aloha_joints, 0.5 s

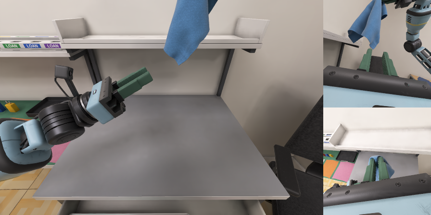R joints 159 22 -62 79 77 -91 40, 582 -80 649, 79 28 -55, 34 -94 0, 9. L joints 96 46 -58 120 41 8 42, 521 38 427, 30 -86 41, -95 -30 6, 27. Torso joints 267. Base. Head 0 36. Camera 243 0 542, 81 0 -59, 0 -100 0
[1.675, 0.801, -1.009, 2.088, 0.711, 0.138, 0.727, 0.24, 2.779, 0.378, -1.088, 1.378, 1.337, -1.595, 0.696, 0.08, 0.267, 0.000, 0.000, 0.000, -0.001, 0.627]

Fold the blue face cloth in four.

[1.687, 0.692, -1.072, 1.928, 0.678, 0.395, 0.755, 0.24, 2.772, 0.349, -1.022, 1.341, 1.281, -1.617, 0.665, 0.05, 0.267, 0.000, 0.000, 0.000, -0.002, 0.630]
